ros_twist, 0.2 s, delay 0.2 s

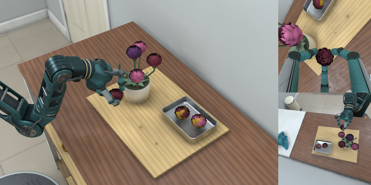R 475 -263 130, 39 -14 -91, -92 -3 -39, 43, tips 0 -30 152, 25 15 151, -26 15 152. Base. Camera 40 -948 915, 44 57 -70, 76 -65 -4

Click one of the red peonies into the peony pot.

twist: {linear: {x: 0.146, y: 0.142, z: 0.111}, angular: {x: -0.02, y: -0.01, z: 0.14}}
gripper: {position: 0.029}
thumb: {thumb_x: 0.000, thumb_y: 0.000, thumb_z: 0.000}
index: {index_x: 0.000, index_y: 0.000, index_z: 0.000}
middle: {middle_x: 0.000, middle_y: 0.000, middle_z: 0.000}
cmd_vel: {linear: {x: 0.000, y: 0.000}, angular: {z: 0.00}}
